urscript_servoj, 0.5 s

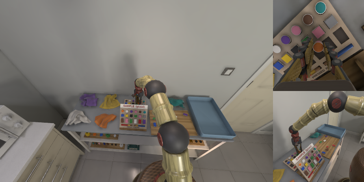R joints 1 43 27 59 0 52 53, 759 -9 873, -1 0 -100, -81 -59 1, 24. Torso joints 246. Base. Camera 61 173 1742, 70 -16 -69, -22 -98 0
servoj([0.0131, 0.7493, 0.4684, 1.0250, -0.0022, 0.9040, 0.9283])
rq_move(208)
set_torso([0.246])
set_base([0.000, 0.000, 0.0000])

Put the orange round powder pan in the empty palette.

servoj([-0.1029, 1.0303, 0.2990, 0.7322, 0.0029, 1.0779, 1.0416])
rq_move(217)
set_base([0.000, 0.000, 0.0001])
